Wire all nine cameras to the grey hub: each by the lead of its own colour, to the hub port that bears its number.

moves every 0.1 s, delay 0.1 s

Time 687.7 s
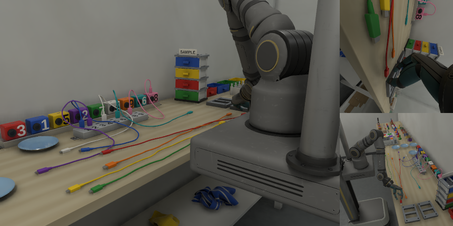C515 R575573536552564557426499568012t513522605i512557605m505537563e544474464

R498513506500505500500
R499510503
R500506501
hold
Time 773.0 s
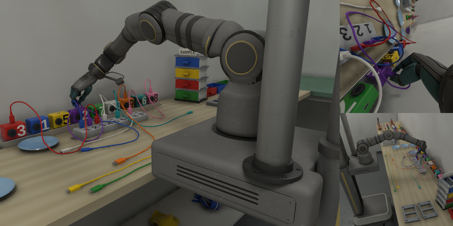C515 R421559503461586532436500423000t511532603i513550605m506538553e495494448

R505507498
hold
R502507501
R499507502
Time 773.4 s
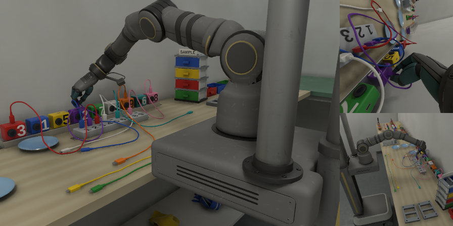C515 R422559503461586533436500423000t511532603i513550605m506538552e495492447

hold
hold
R500507502
hold
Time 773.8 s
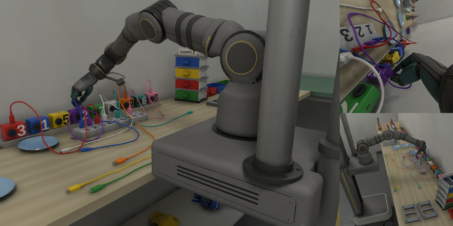C515 R422559503461586532436500423000t511532603i513550605m506538552e495493448

R501507501
hold
hold
Rt507525488
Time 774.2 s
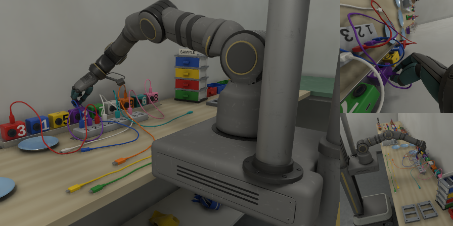C515 R422559503461586532436500423000t511532603i513550605m506538552e496493448

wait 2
R502507501499500499500
R503507500499501499500
hold
R503507501
R500507502
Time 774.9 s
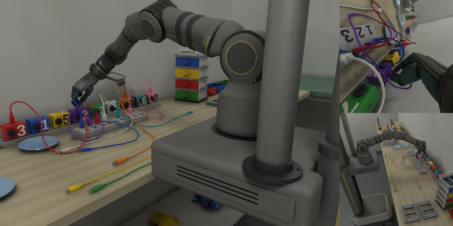C515 R423559503461586532436499423000t511532603i513550605m506538552e496492448

R498507504
R498507504t508525487
hold
R501507502
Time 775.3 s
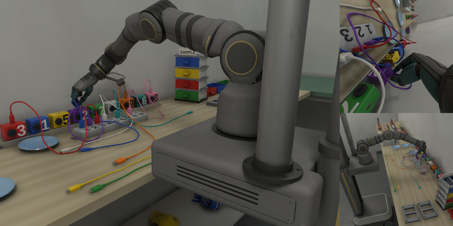C515 R422559503461586532436499423000t512531603i513550605m506538552e496493448

R503508500
hold
hold
R501507501
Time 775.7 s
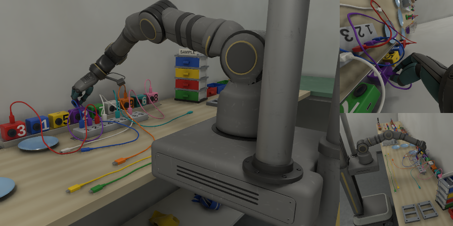C515 R422559503461586532436499423000t512532603i513550605m506538552e496493448

R501507502
hold
hold
hold
R502507500
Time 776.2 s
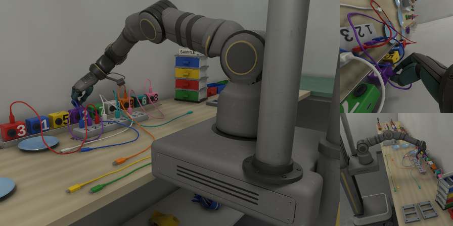C515 R422559503461586532436499423000t512532603i513550605m506538552e496493448

R503507500499501500500
R503507499
R503507500
R501507502
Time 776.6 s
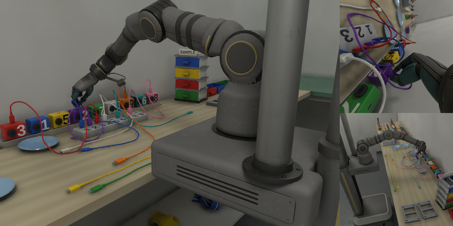C515 R422559503460586532435498424000t511532603i513550605m506538552e496492448

R499507503
R498507504
R499507503
R501508501
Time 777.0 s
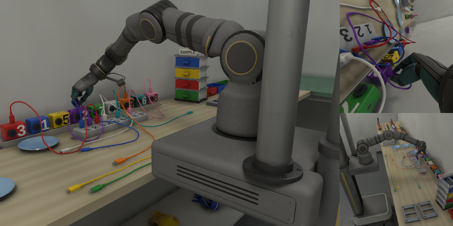C515 R422559503460586532435498424000t512531603i513550605m506538552e496493448

R503508500
Rt508525488
hold
R501508501
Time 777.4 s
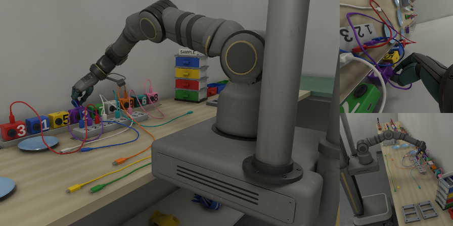C515 R422559503460586532435498424000t512531603i513550605m506538552e496493448

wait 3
R501503501t506520492i504479491
R501500500500500500500t502507498i501493498
R501499500t500499500i500501500
R501498500i500501500
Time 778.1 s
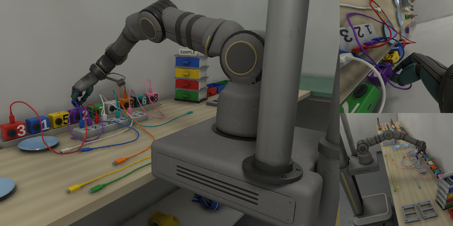C515 R422559503460586532435498424002t512530604i513551605m506538552e496493448

R503494498499501501500t500498500i500501500
R506487496498502501500t500498500i500501500
R511478492493506503500t500498500i500502500
R515469489489511505500
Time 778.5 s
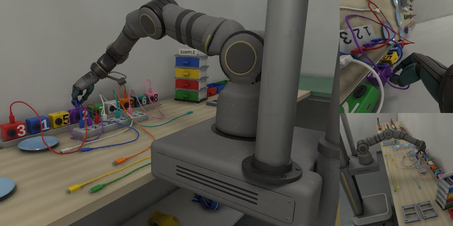C515 R423557502460586531434497425005t512528604i513554606m506538552e496490447

R518464486482517507500t501498500i500500499m500500502
R520462485477521509500t501497501i500499500m500499506
R522465482473524511500m500499507
R523468480471525511500i500500501
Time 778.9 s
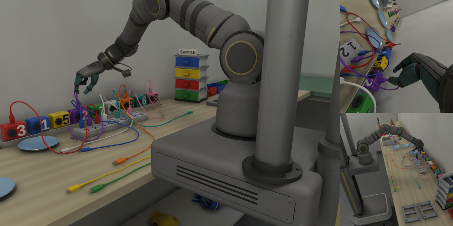C515 R429547498458588523423479440008t512525604i513554605m506537556e499479443

R524475475470525512500m500501503
R525482472469524511500m500500502
R525491468469523511500
R525498466468522510500i500500499m500500502
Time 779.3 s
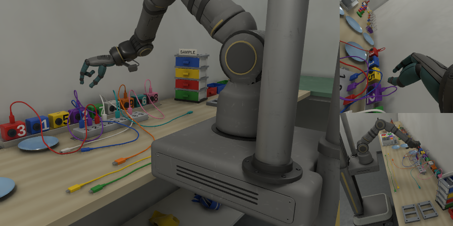C515 R436539490451587507415455472009t512524605i513554606m506537560e507467439

R524504465468522509500
R524509464468521509500
R524512464468521508500
R523514463468520507500
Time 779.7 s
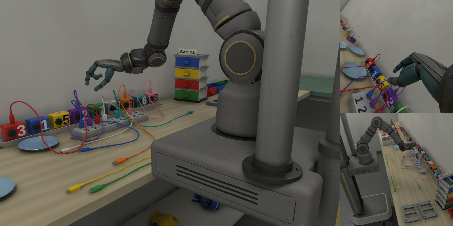C515 R443540478442581491419443510009t512524605i513554605m506537562e513460435

R521515463467520506500
R519516463467520505500
R516519463467519503500
R513521463467519502500
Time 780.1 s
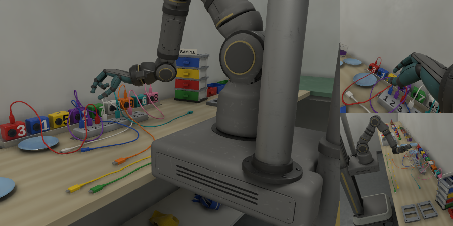C515 R449544467433571478428448546009t512524605i513554605m506537562e516458433

R509525464468519501500
R504528466468519501500
R500532468468520500500e480512500
R497534471469519499500e477516501
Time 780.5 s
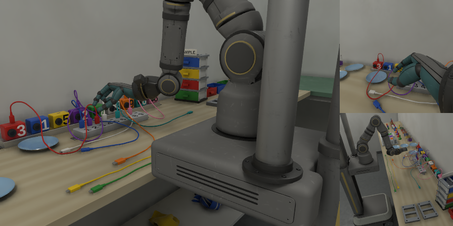C515 R451551455427561469442468575009t512524605i513554605m506537562e514458432

R496538475472518499500
R496539479476515499500
R497539485483511499500
R498535491489507499500
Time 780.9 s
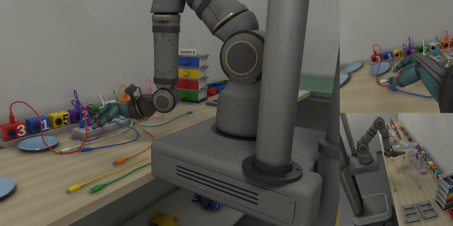C515 R450562447421552466457493590009t512524605i513554605m506537562e507464434

R499528495
R500519498
R500511499
hold
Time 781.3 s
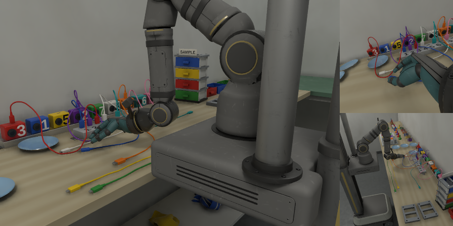C515 R449571445420550467461500592009t512524605i513554605m506537562e501471437

hold
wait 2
R498502502t500499500i499501500
R495505504
R491509506i500501500
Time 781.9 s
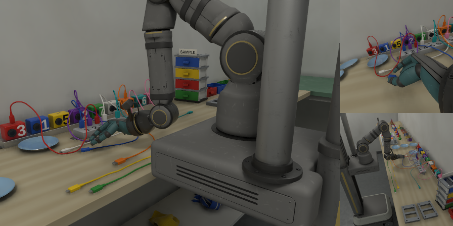C515 R449572445420550467461500592009t512524605i513554605m506537562e500473437

R489512507
R490514506
R492515504
R495512502
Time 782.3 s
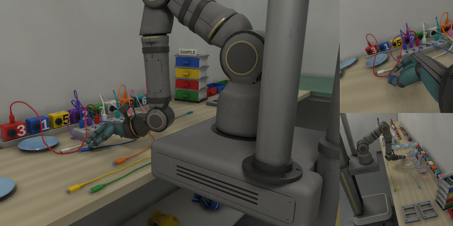C515 R446575447420550466461500592010t512523605i513555605m506537562e498476439

R497510501
hold
hold
hold
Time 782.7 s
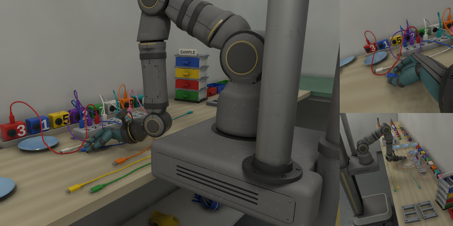C515 R445578447420550466461500592010t514523605i513555605m506537562e496480440

hold
R499501500t499506500i500497501
hold
Rt499506499i500495500
Rt498506499i500493499
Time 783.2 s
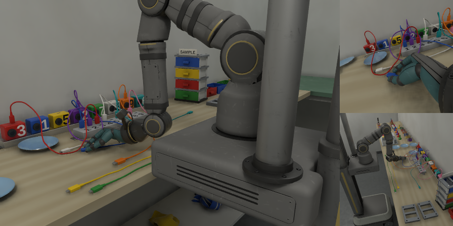C515 R445578448420550467461499592005t514528605i513553606m506537562e496480440

R499499500i500493500
R499495500500499499500t499503499i500495499
R499486500503497500500t500507498i501492497m500500499
R499474500507494501500t501510497i502490496m500500497
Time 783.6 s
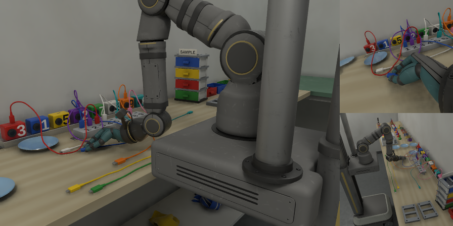C515 R445578447420550466461500592003t513529605i513551606m506537562e496479440

R499462500513488502500t501507498i501494498
R498454499519483502500t501505498i501496498m500500497
R497450499525479502500m500500497e521466480
R495449498529476503500e522467479
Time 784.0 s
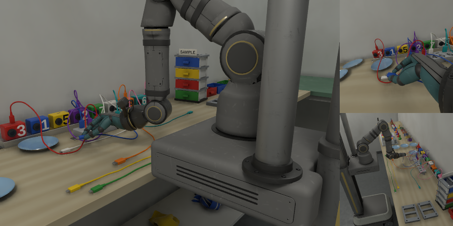C515 R444567447424554464450486585002t513529604i513551606m506537559e500472437

R494449498531475503500i500495499m500500498e523469479
R492450498532475503500e525471480
R490452500533476502500
R486454503534476502500
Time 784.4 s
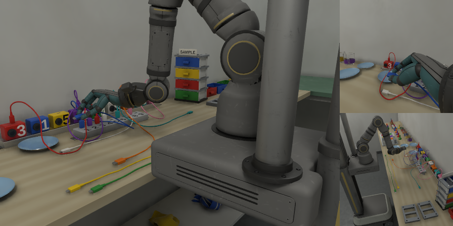C515 R442552446432564464431460561002t514529604i513551606m506537556e508461430

R480458507534477501500
R474463511534478500500
R468471516534478499500
R464478520535479498500
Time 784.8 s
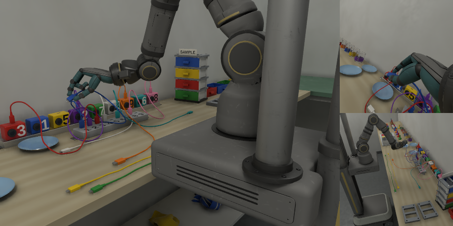C515 R436539449439575474421444524002t514529604i513551606m506537556e514455425

R461485522535479496500t500506499i501494498
R459489523535480495500t500507498i501493497m500500499
R459494524535480494500t500508497i501492497m500500498
R459498524535480493500t501510497i502491497m500500498
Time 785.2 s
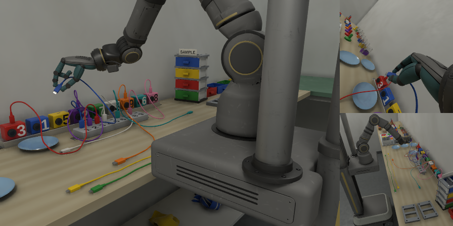C515 R425535455446584490418445485002t514529604i513550605m506537556e512457426

R460505524535479492500t501510497i502490497m500500498
R462511524534479491500t501511497
R465519522534479491500i501489497
R468525520533479490500m500501499
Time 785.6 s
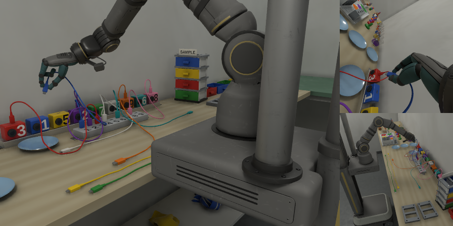C515 R412537463454588510422465449002t514530604i514551605m506537554e504463427

R472531518530480491500
R475535517526483491500
R480535515519487494500
R483532513512492496500
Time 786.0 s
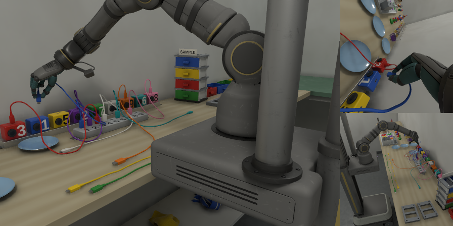C515 R404546470458586529432492427002t514530604i513550606m506538553e494475429

R488525510
R492517508503498499500
R496510505t501508497i502491497
Rt500505498i501494498
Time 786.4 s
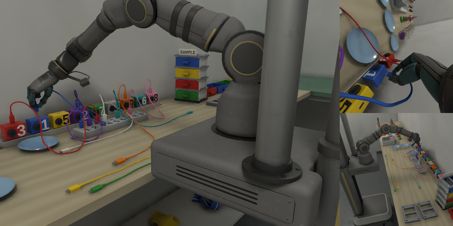C515 R400554473459585533437500423002t514530604i513551606m506538553e489484432

Rt500504499i501495498m500499501
Rm500499502
Rm500499503
hold
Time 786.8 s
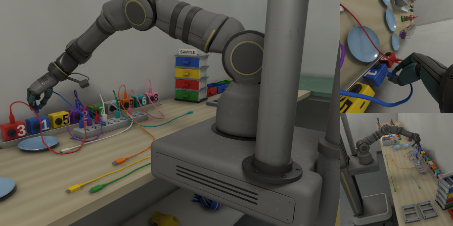C515 R399555473459585534437500423003t514529605i513550605m506537554e489485432

hold
R500501501502500502500t500506498
R500502501504500504500
R500504501506500505500
R500504501506500504500i501493498
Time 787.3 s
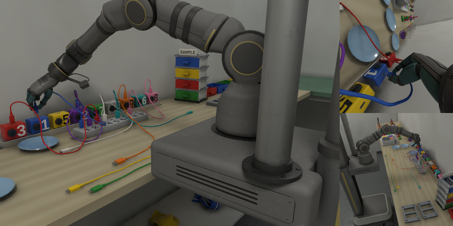C515 R399555473458584535437500423002t514529604i513551605m506537556e489485432

R500504501
R500504501
R500504501501500501500
R501504501
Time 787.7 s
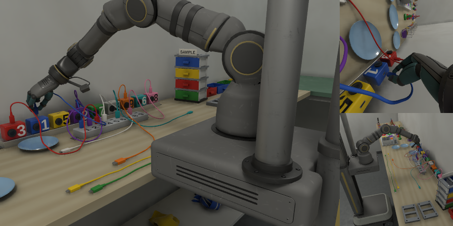C515 R399557474455580539437502423002t514529604i513551605m506537556e489484432

R501504500
R501504500
R501503501
R500503503499501501500
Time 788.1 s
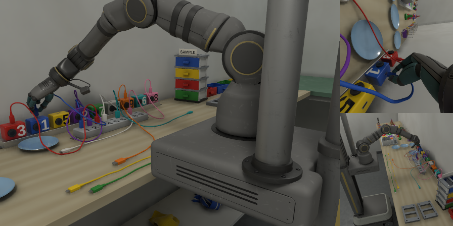C515 R399558474454580539437502423002t513529604i513551605m506537556e489484432

R501502503498502501500t500507498i501492498m500500499
R501502503498502502500t500508498i501491498m500501498
R501502500498502501500t501509497i502490497
R500502498498501501500t501511497i502488496
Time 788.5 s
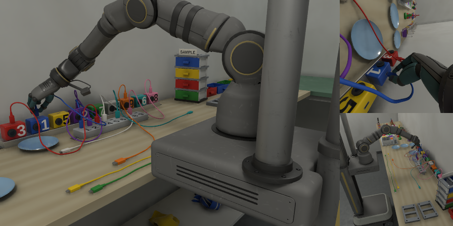C515 R399558474454580539436500424002t513529604i513551606m506537555e489484432

R499502497498501501500t501512496i502487495m500500499
Rt501513496i502486495
R500502501499501501500
R500502504499502501500
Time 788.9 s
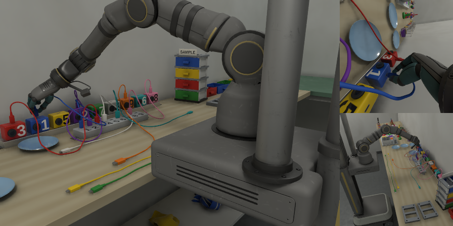C515 R399559473453580538435498424002t511530604i513550605m506538553e490484432

hold
R500503503499501501500
R501503502499501501500
R501503501
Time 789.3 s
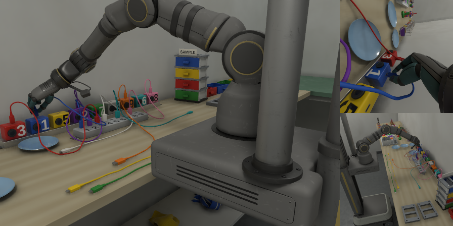C515 R399559474453580538434496425001t511530604i513550605m506538553e490484433

R501502501
hold
hold
R502503500499501500500t504515495i503484494
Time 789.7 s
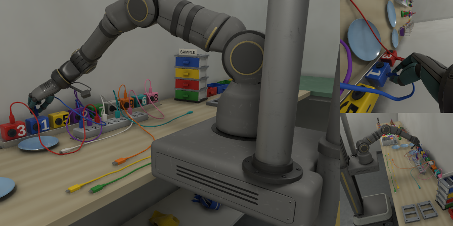C515 R399559474453579538433495426001t511530604i513550605m506538553e490484433

R503503500t504516494
R503503500498502501500i503483493
R502503501498502501500
R500503503498502501500
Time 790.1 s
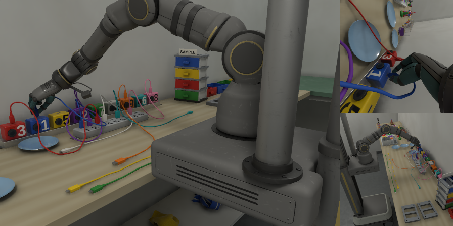C515 R400559473452580537432494427001t511531604i514550606m506538553e490483433

R498503504
R497504504499501501500
R498504504499501501500
R501504501498501501500
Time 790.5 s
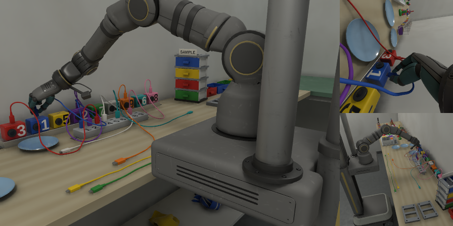C515 R399559474452580537431492428001t511531604i514550605m506538553e490484434

R504504499
R504504499498502500500
hold
R500504503498502501500
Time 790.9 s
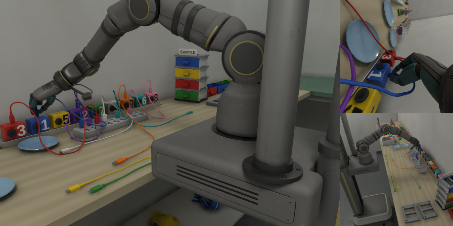C515 R400559473452580536431490429001t511531604i514550605m506538553e491483434

R498505504498502501500
R498505504498502502500
hold
R500506502498501501500
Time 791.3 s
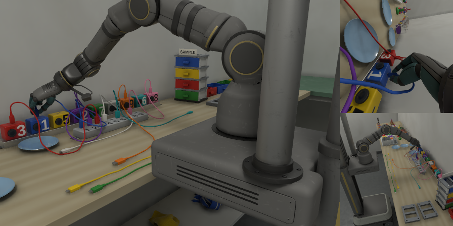C515 R399559474451579536430488430001t510531604i514550605m506538553e491484434

R501506501
R501506501499501500500
hold
hold
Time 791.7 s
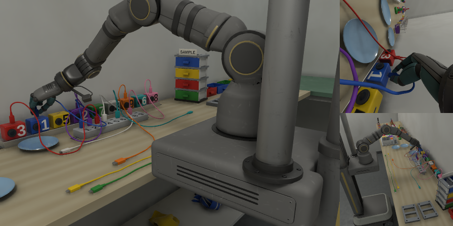C515 R400559474450579535429486431000t510531604i514550605m506538553e491484435

hold
R500502501t504511496i502487495
R500499501500500500500t501504499i500495499
Rt500499500i500501500
R500498501500499499500t500499500i500501500
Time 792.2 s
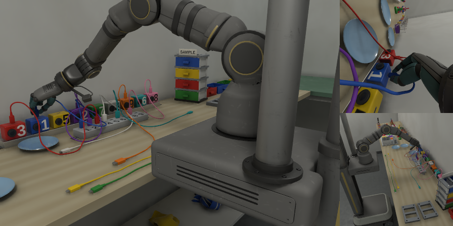C515 R400559474450579535429486431002t510530604i513551606m506538553e491483435

R498497501501497495500t500498500i500501500
R497495501501493490500t500498500i500502500
R495494502502491486500t500497500i500503500
R496495502502490485500i500502500
